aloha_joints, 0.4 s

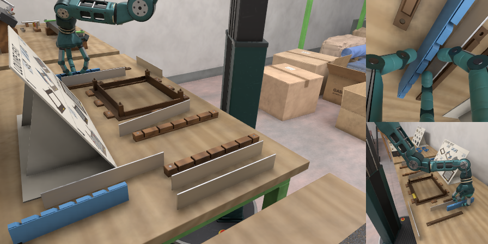R joints 1 24 73 -26 -79 -122, 531 -35 43, -8 13 -99, -53 83 15, 36, tips 0 -26 152, 23 13 152, -23 13 152. Torso joints 812. Base. Camera 111 1056 399, -1 -88 -47, -100 0 1
[0.015, 0.412, 1.270, -0.455, -1.381, -2.136, 0.24, 0.000, -0.026, 0.152, 0.023, 0.013, 0.152, -0.023, 0.013, 0.152, 0.812, 0.000, 0.000, 0.000]

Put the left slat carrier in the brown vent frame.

[0.014, 0.411, 1.247, -0.458, -1.357, -2.124, 0.19, 0.000, -0.021, 0.152, 0.019, 0.011, 0.152, -0.019, 0.011, 0.152, 0.812, 0.000, 0.000, 0.000]
